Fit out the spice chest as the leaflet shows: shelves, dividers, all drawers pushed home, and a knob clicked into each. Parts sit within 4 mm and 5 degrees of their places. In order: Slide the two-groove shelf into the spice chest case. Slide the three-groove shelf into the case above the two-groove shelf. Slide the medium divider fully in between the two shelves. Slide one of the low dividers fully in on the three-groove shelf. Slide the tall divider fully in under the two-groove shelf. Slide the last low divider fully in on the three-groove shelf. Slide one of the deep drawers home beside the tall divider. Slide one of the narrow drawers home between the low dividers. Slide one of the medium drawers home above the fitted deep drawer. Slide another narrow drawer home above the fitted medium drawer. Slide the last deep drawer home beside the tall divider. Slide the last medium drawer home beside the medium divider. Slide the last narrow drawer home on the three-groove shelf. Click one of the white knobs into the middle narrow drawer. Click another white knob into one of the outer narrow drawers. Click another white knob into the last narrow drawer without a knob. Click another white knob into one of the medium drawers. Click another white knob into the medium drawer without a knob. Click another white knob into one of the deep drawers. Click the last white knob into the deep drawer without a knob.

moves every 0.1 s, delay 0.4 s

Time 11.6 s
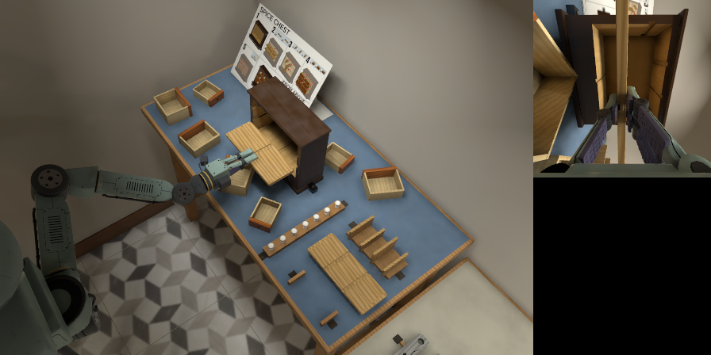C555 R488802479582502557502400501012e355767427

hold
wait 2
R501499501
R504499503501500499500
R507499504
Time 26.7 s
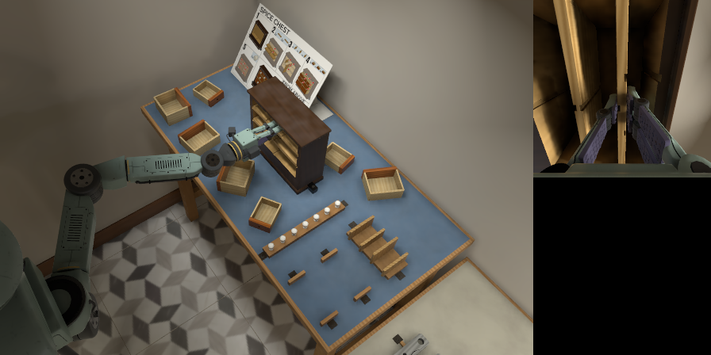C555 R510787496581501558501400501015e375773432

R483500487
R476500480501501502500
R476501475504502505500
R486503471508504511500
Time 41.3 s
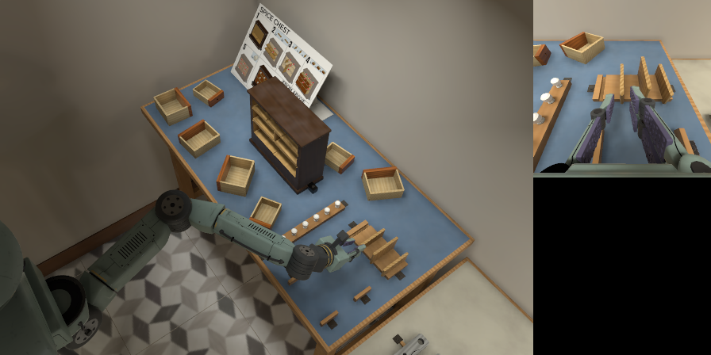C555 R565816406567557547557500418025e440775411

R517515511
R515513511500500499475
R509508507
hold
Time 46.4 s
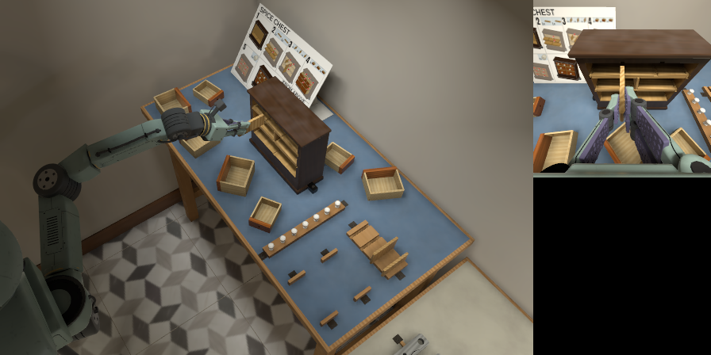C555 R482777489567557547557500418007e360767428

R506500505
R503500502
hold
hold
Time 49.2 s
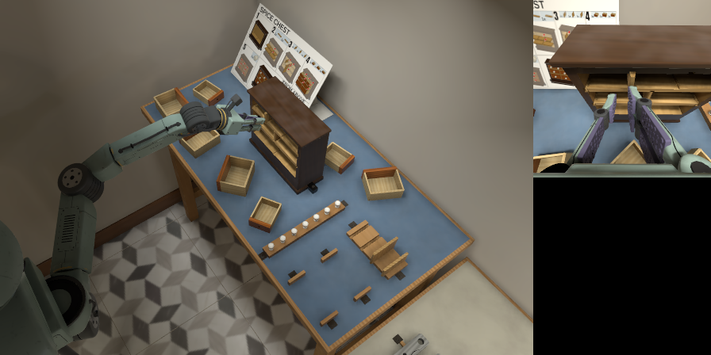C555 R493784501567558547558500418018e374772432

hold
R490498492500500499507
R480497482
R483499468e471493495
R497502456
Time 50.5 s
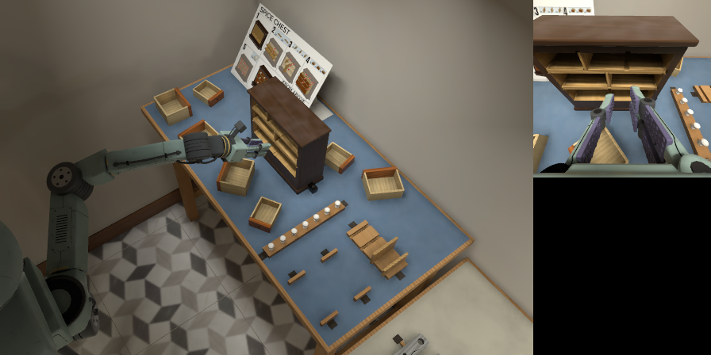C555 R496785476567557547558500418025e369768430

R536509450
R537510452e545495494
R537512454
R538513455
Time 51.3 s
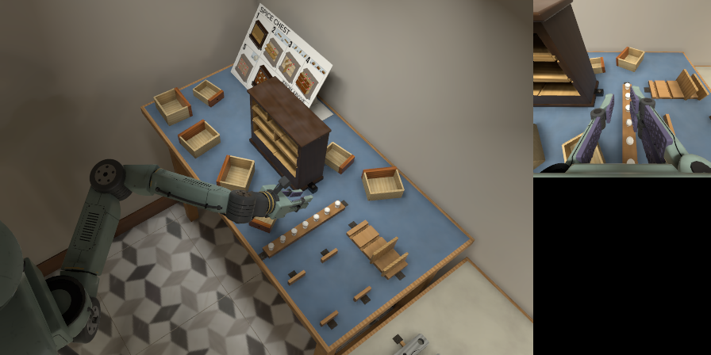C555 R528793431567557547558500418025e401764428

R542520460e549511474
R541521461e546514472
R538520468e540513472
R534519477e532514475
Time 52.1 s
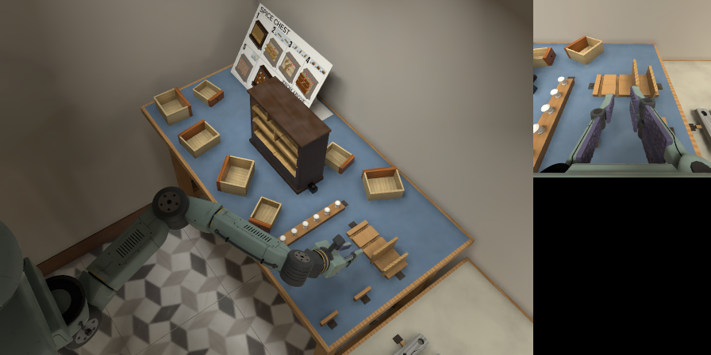C555 R561808398567558547558500418025e441771410

R500500502
hold
R501501501
R505505504
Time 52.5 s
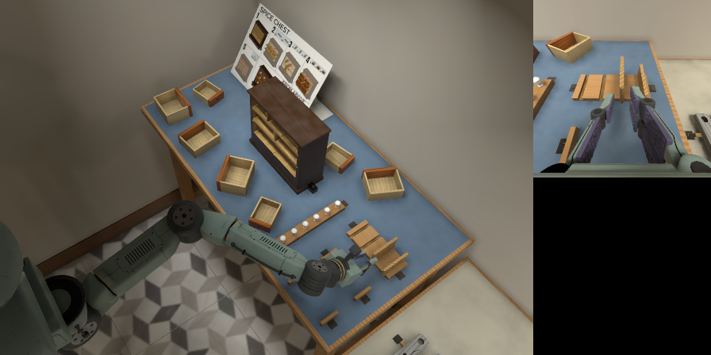C555 R572815395567557547558500419025e449776403

R511509508
R515513512
R517514513
R517515512
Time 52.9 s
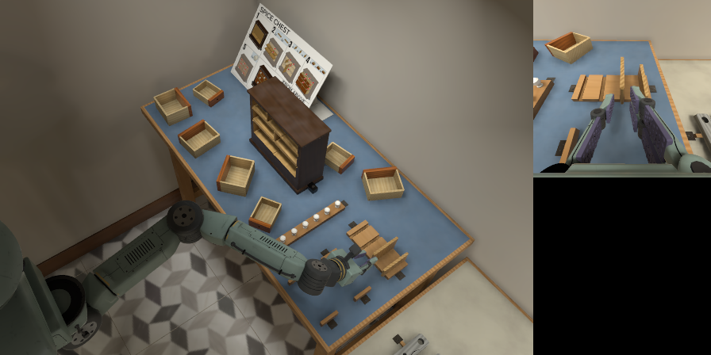C555 R572815396567557547558500418025e449776404

R515513510500500500475
R509508506
hold
hold
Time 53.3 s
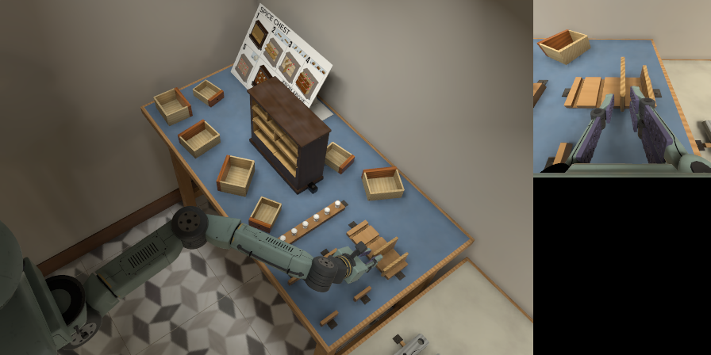C555 R578820400567557547558500418025e452780401

hold
hold
hold
hold
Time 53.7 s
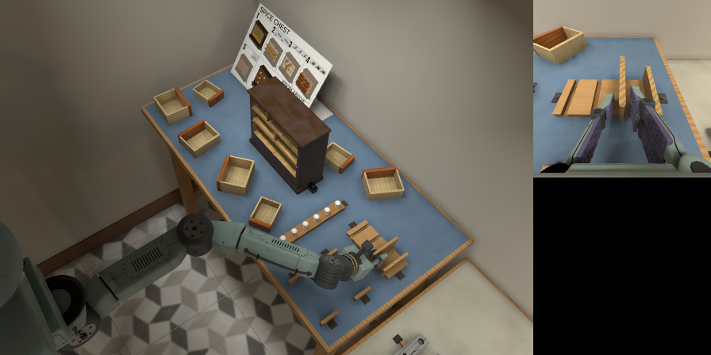C555 R582824403567558547558500418025e454783398

hold
hold
hold
hold
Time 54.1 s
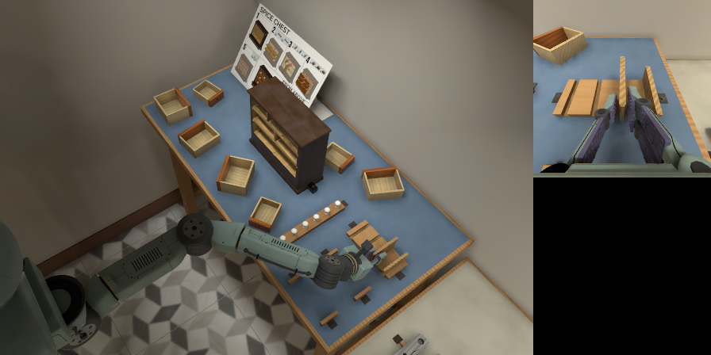C555 R582824403567557547558500418013e454783398

hold
R500498500
R500494500
R500485500
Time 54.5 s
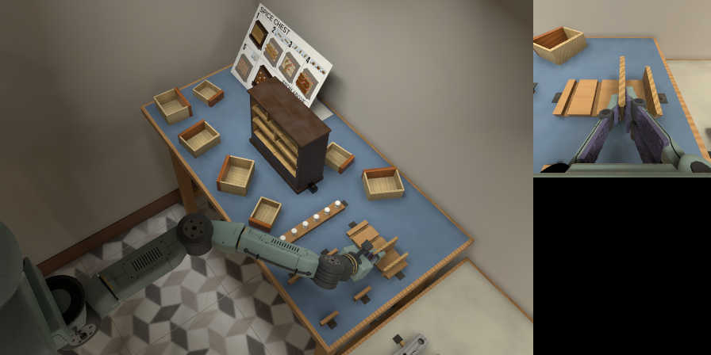C555 R582824403567557547558500418007e454783398

R498476500
R488472498e490481509
R477471495
R464474494
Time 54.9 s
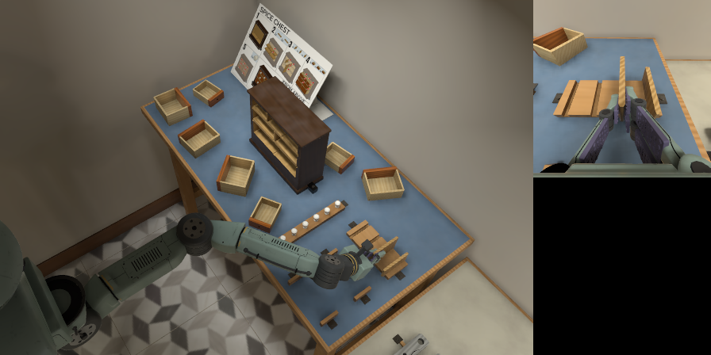C555 R582823403567557547558500418007e454782398

R455475494
R449479501
R447484510e458483530
R450492524e455489529
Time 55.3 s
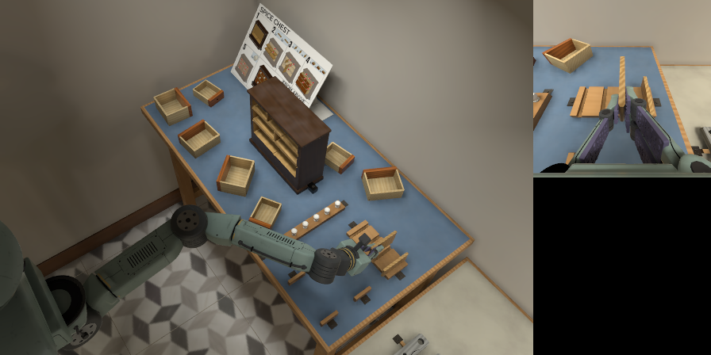C555 R579813402567557547558500418007e450775402

R451498535e450494529
R453503541e447499527
R454503542e446499523
R455504542
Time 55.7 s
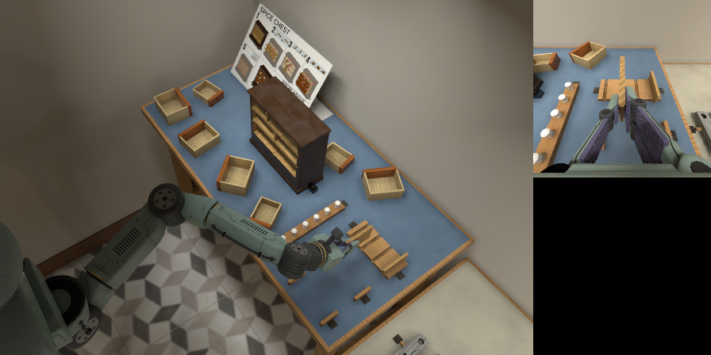C555 R559803401567557547558500418007e435768414

R454504543
R456504542
R455503543
R457503542
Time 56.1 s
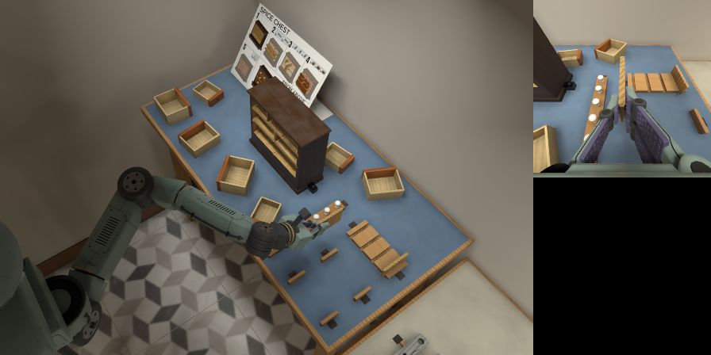C555 R537803417567557547558500418007e413766425

R457504544e448503501
R461504544e454502498
R465504544e461502496
R471504543
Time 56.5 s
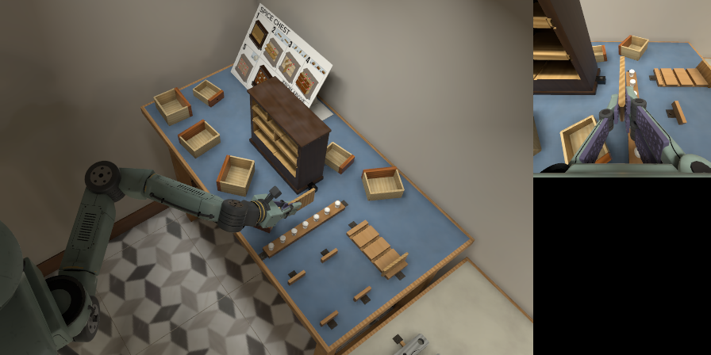C555 R518804435567557547558500418007e390769431

R475504542
R477504543
R479504542
R483504538
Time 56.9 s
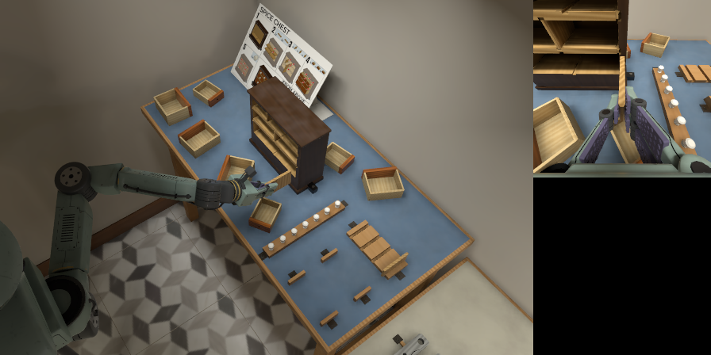C555 R501806454567557547558500418007e370770431

R487503529
R492502516
hold
hold
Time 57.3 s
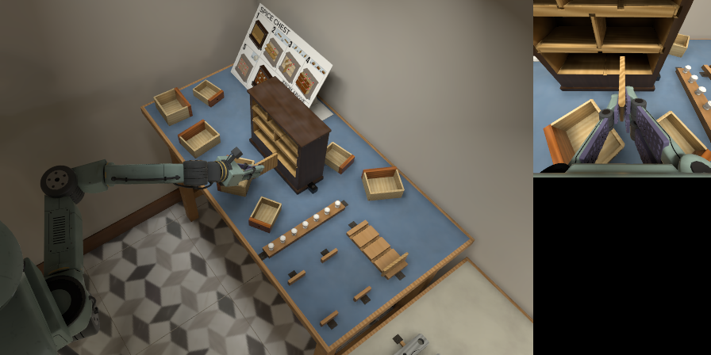C555 R491807472567558547558500418007e361772429

R501500500
hold
R500500500
hold
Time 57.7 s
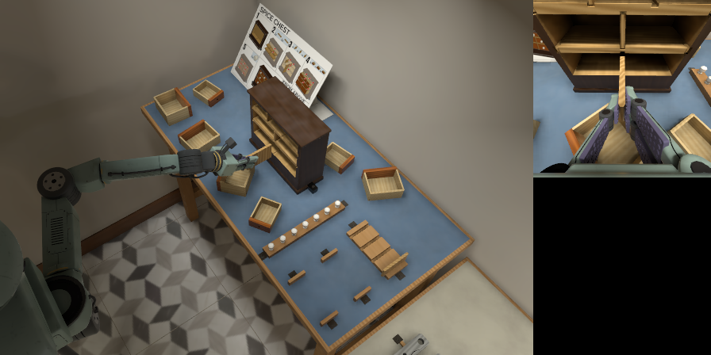C555 R488808480567557547558500418007e359773429

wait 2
R501500501
R503500502
R505500503
R506500504
R507500505
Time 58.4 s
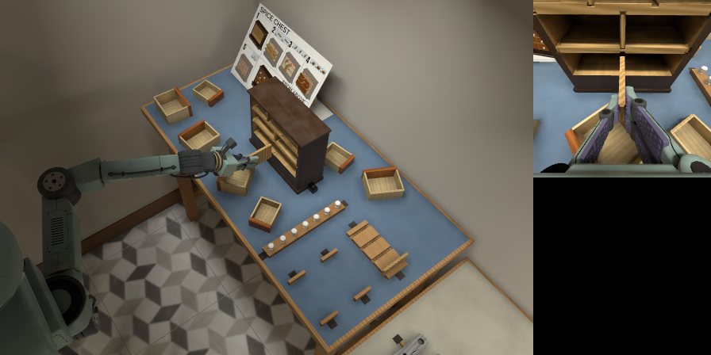C555 R488808480567558547558500418007e359773429

R508500505
R506500504
R503499502
hold
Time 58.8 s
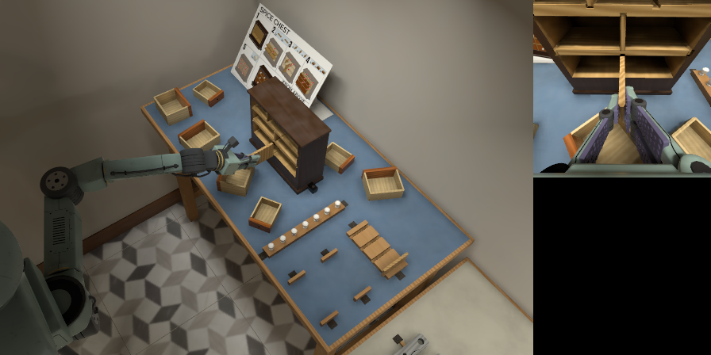C555 R490808481567558547558500418007e361774430

hold
R500500500
R505500503
R513500509
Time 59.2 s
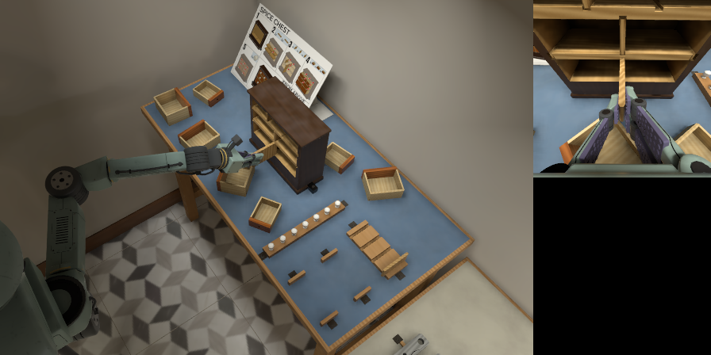C555 R492809483567558547558500418007e364774430

R519500513
R520500514
R515500511501499500511
R507500505
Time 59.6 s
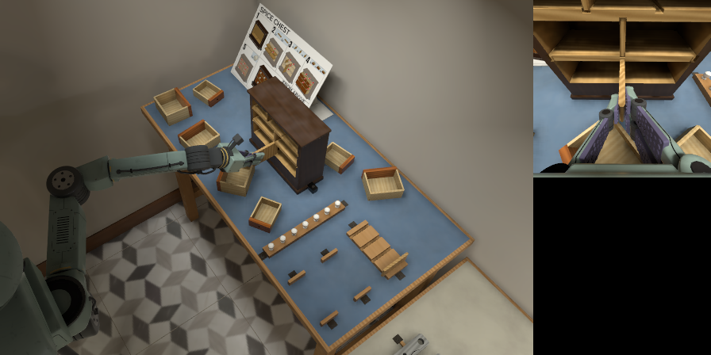C555 R493808484567558547558500418007e365774431

hold
hold
hold
R500500500
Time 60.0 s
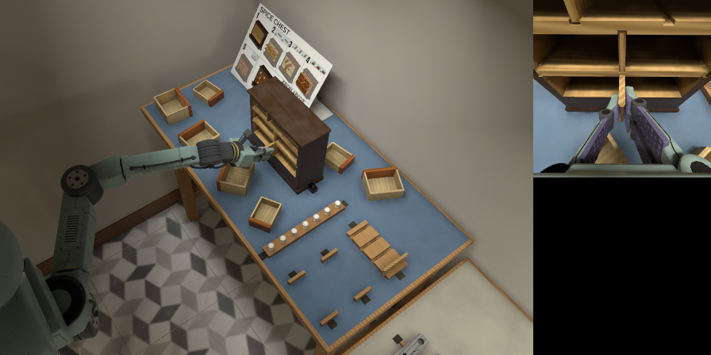C555 R501809489566558548558500419009e374775432

R494501496
R483502488e480497497
R475504483e470497495
R475505483
R479508490
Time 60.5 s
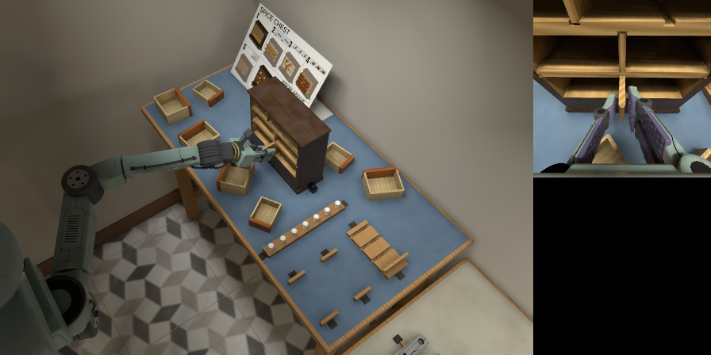C555 R501808489566557548558501419018e374775432

R485510502
R497509512
R511504516
R521501516
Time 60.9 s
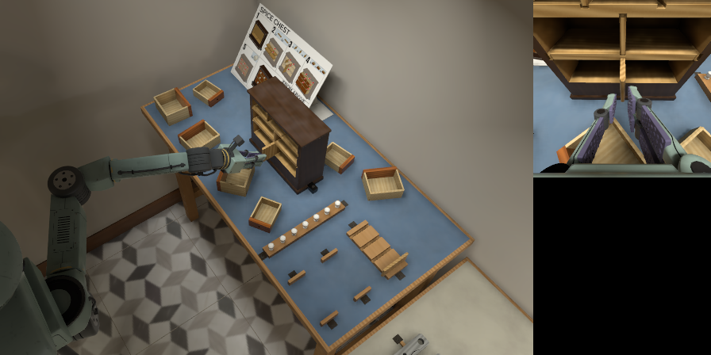C555 R493810484566557548558501419018e364774431

R523500516
R520500514
R514500510
R509500507
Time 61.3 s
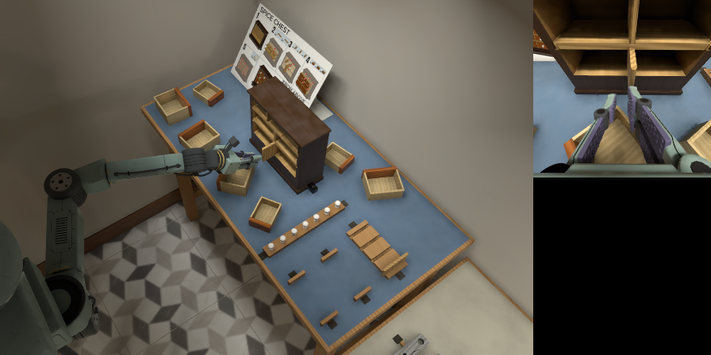C555 R491813487567557548558500419018e363777431

R506500505
R504499503
hold
hold
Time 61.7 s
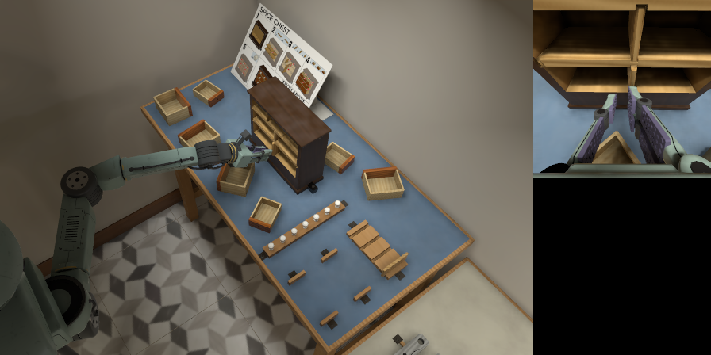C555 R499813492566558548558500419018e373777432

R490498493500500500507e487496498
R480496482e475493496
R483495467e474492495
R497493456e484491496
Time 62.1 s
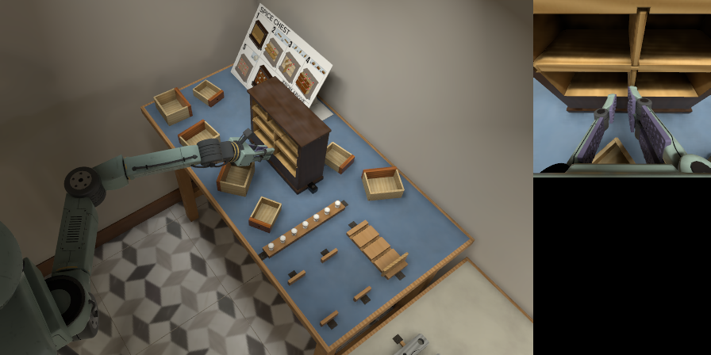C555 R500813493566558548558500419018e375778433

R515493451500500500500
R528492449
R534492449
R535492450
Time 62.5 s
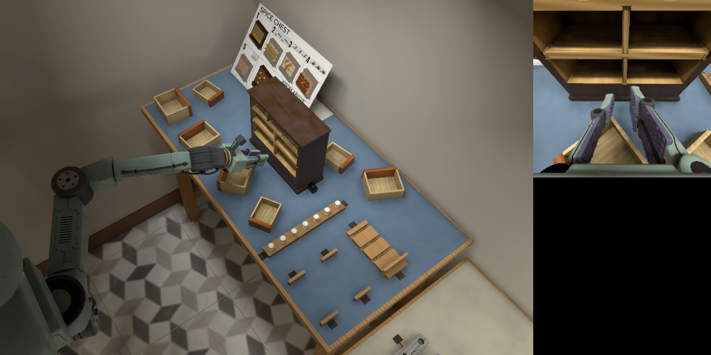C555 R495811484566557548558501419025e367775431

R535493449
R534493450
R535492450e541490497
R535492450e543490495
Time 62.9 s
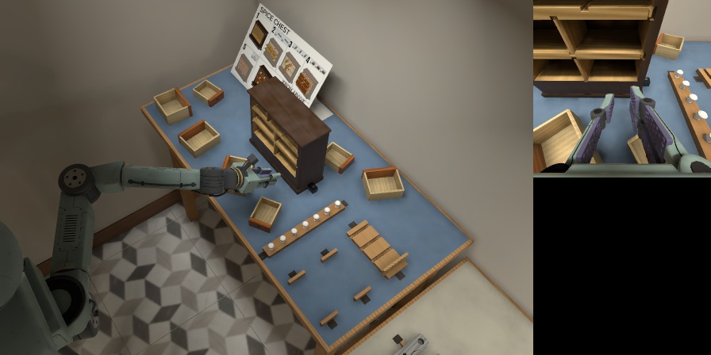C555 R506808462566557548558501419025e373773432

R536495451e545494493
R537498452e548496490
R539500453e551497486
R539501455e551499483
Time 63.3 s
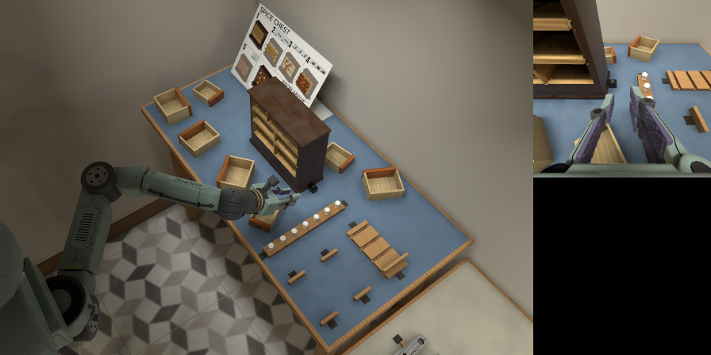C555 R520805441566557548558501419025e389770432

R541504455e551501480
R541507457e550504477
R542509457e550507473
R543510457e549507469
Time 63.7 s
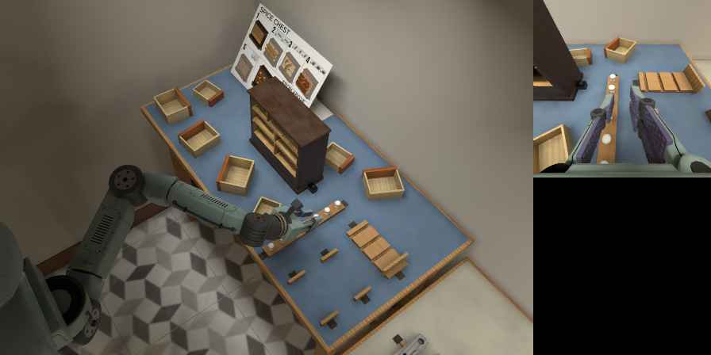C555 R536804421566557548558501419025e410768427

R542510458e546507466
R541509459
R540510465
R537512474
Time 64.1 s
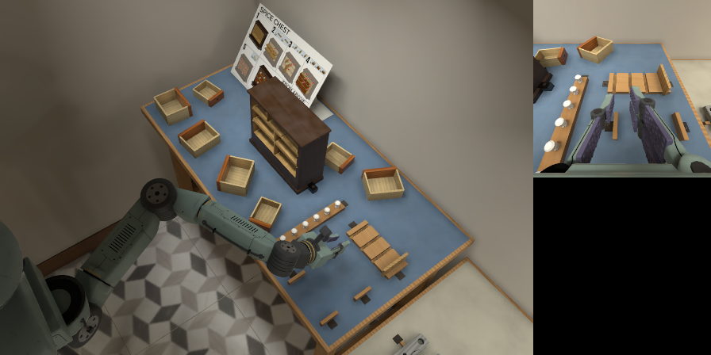C555 R554807402566558548558501419025e432769417

R530514489
R521514502
R511509507
hold
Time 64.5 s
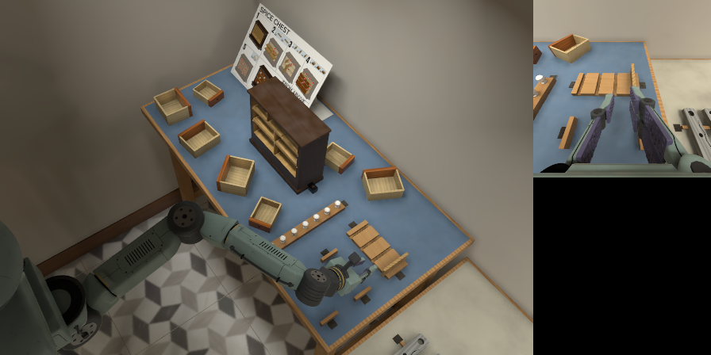C555 R572811386566558548559501419025e450773402

R500500502
hold
hold
hold
